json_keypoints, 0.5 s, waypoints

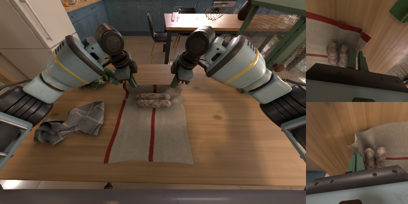R 601 -97 873, 17 21 -96, -98 0 -18, 2. L 603 92 874, 17 -20 -97, 99 1 17, 7. Base. Head 0 50. Camera 225 0 1191, 64 0 -77, 0 -100 0
{"right": {"points": [580.5, -122.8, 988.1, 612.0, -97.1, 874.7, 590.5, -97.1, 870.8]}, "left": {"points": [582.7, 115.6, 990.1, 616.1, 92.1, 876.5, 589.0, 92.0, 871.9]}, "base": [0.0, 0.0, 0.000], "head": [0.002, 0.871]}

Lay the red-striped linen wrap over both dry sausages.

{"right": {"points": [546.3, -122.5, 992.6, 589.7, -96.9, 883.3, 569.7, -96.9, 877.3]}, "left": {"points": [549.0, 115.5, 995.0, 594.6, 92.0, 885.6, 567.6, 92.0, 877.9]}, "base": [-0.1, 0.0, 0.000]}
